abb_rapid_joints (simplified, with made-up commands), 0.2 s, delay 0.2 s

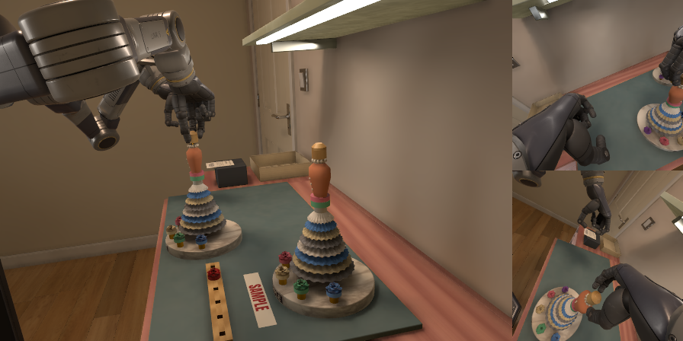R joints 33 96 -79 104 95 -62 6, 423 11 1115, 0 0 -100, 39 92 0, 35, tips 15 22 124, 23 72 126, 7 72 125, -10 40 65, -21 39 58. L joints 75 58 -56 125 70 -93 38, 408 234 1101, 0 -34 -94, -100 0 0, 22, tips 17 -21 107, 17 -72 108, 6 -44 74, -10 -40 66, -21 -39 60. Torso joints 629. Base. Camera 422 -805 1245, 16 95 -27, 98 -19 -7
T_ROB_R: MoveAbsJ [32.8,96.1,-78.9,104.3,94.7,-62.3,6.4], v10, fine, tool0;
T_ROB_R: g_MoveTo 35.0;
T_ROB_R: Set_thumb [14.8,21.8,124.1];
T_ROB_R: Set_index [23.5,71.7,125.7];
T_ROB_R: Set_middle [6.6,71.9,125.3];
T_ROB_R: Set_ring [-9.6,40.0,65.0];
T_ROB_R: Set_little [-21.0,38.8,58.2];
T_ROB_L: MoveAbsJ [75.3,57.7,-55.9,124.9,70.2,-92.9,38.0], v10, fine, tool0;
T_ROB_L: g_MoveTo 21.7;
T_ROB_L: Set_thumb [16.7,-21.3,106.7];
T_ROB_L: Set_index [16.5,-72.5,108.0];
T_ROB_L: Set_middle [6.4,-43.5,74.3];
T_ROB_L: Set_ring [-9.8,-40.3,66.2];
T_ROB_L: Set_little [-21.4,-38.7,59.7];
Set_torso [629.4];
Set_base [0.0,0.0,0.0];

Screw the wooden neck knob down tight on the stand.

T_ROB_R: MoveAbsJ [23.0,89.2,-73.6,82.7,116.2,-83.1,-51.1], v500, fine, tool0;
T_ROB_R: g_MoveTo 35.1;
T_ROB_R: Set_thumb [14.3,21.4,124.1];
T_ROB_R: Set_index [23.5,71.0,125.8];
T_ROB_R: Set_middle [6.6,71.8,125.3];
T_ROB_R: Set_ring [-9.6,39.9,66.4];
T_ROB_R: Set_little [-21.1,38.7,59.9];
T_ROB_L: MoveAbsJ [75.2,58.0,-55.6,124.9,70.5,-93.0,38.1], v10, fine, tool0;
T_ROB_L: g_MoveTo 21.9;
T_ROB_L: Set_thumb [16.3,-21.5,106.7];
T_ROB_L: Set_index [16.5,-72.8,108.1];
T_ROB_L: Set_middle [6.4,-43.5,74.4];
T_ROB_L: Set_ring [-9.9,-40.4,66.2];
T_ROB_L: Set_little [-21.2,-38.7,59.7];
Set_torso [628.2];
Set_base [0.0,-0.1,0.0];
